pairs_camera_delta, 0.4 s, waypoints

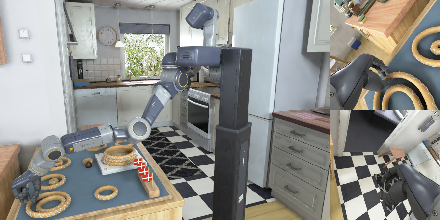R 148 -151 1797, 0 97 23, -87 -11 48, 23, tips 15 28 124, 24 66 125, 6 65 125, -10 40 66, -22 39 60. L -488 326 882, 1 97 22, 100 1 -5, 6, tips 15 -37 124, 23 -57 125, 6 -57 125, -10 -40 62, -21 -40 56. Base. Camera 547, -1 -97 -22

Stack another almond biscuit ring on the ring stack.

R: position x=+0 y=+0 z=+0 grip=-1 thumb thumb_x=+0 thumb_y=+0 thumb_z=+0 index index_x=+0 index_y=+0 index_z=+0 middle middle_x=+0 middle_y=+0 middle_z=+0 ring ring_x=+0 ring_y=+0 ring_z=-1 little little_x=+0 little_y=+0 little_z=+0 | L: position x=+7 y=-57 z=+0 rotation rx=-0.2 ry=+2.5 rz=+0.6 grip=-6 thumb thumb_x=+2 thumb_y=-22 thumb_z=-9 index index_x=-2 index_y=+10 index_z=-4 middle middle_x=-1 middle_y=+11 middle_z=-6 ring ring_x=+0 ring_y=-1 ring_z=-5 little little_x=+0 little_y=-1 little_z=-3
